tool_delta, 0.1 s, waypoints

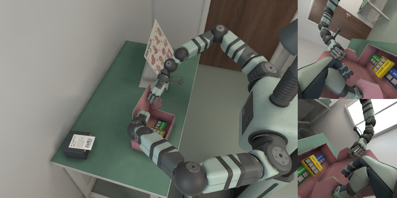R 26 851 710, -29 95 -12, -41 -24 -88, 37, tips 13 -2 104, 17 47 106, 4 47 105, -11 47 102. L -26 852 583, -12 95 30, -35 24 -91, 37, tips 12 3 104, 18 -46 106, 3 -47 105, -10 -47 102. Base. Camera 1830, 0 76 65, 100 0 0

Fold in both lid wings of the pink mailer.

R500500500500500500493t500503500i500496500m500495500r500495500 L500500500500500500494t501499500i500504499m500505500r500505500 B500500500
